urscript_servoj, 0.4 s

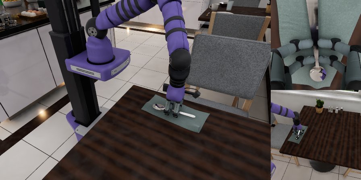R joints -15 57 -50 96 53 53 30, 559 -161 0, 0 0 -100, 6 -100 0, 7, tips 18 -12 130, 18 11 130, -18 12 130, -18 -9 130. Torso joints 450. Camera 699 -735 536, -40 70 -59, 88 48 -2
servoj([-0.2537, 0.9952, -0.8686, 1.6788, 0.9301, 0.9334, 0.5220])
rq_move(241)
set_thumb([0.018, -0.012, 0.130])
set_index([0.018, 0.011, 0.130])
set_middle([-0.018, 0.012, 0.130])
set_ring([-0.018, -0.009, 0.130])
set_torso([0.450])

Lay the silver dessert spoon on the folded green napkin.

servoj([-0.2600, 0.9783, -0.8801, 1.6807, 0.9149, 0.9470, 0.5293])
rq_move(236)
set_thumb([0.018, -0.013, 0.130])
set_index([0.018, 0.012, 0.130])
set_middle([-0.018, 0.013, 0.130])
set_ring([-0.018, -0.010, 0.130])
